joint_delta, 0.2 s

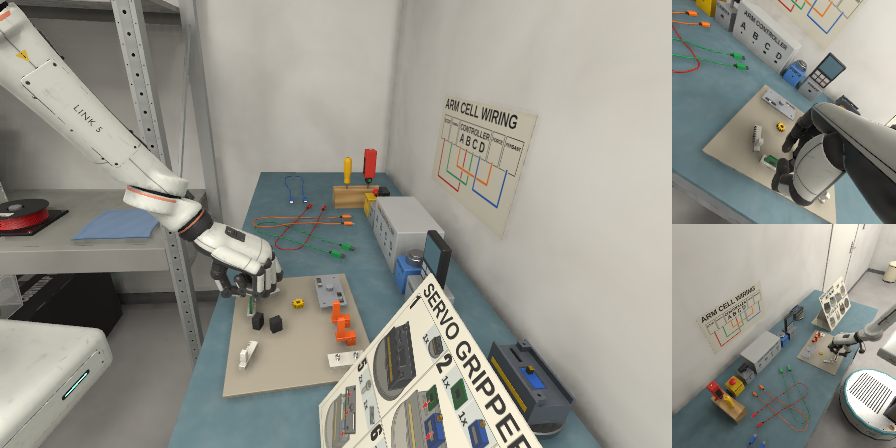R joints -60 11 137 -89 30 112, 359 368 57, 0 0 -100, 96 26 0, 3, tips 24 49 155, 25 85 157, 9 62 105, -14 57 94, -30 55 85. Torso joints 573. Base. Camera 581 -190 518, -7 90 -44, 100 9 4

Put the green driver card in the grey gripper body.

R501502499497499502499t500500500i500500500m500500500r500500500l500500500 B500500500
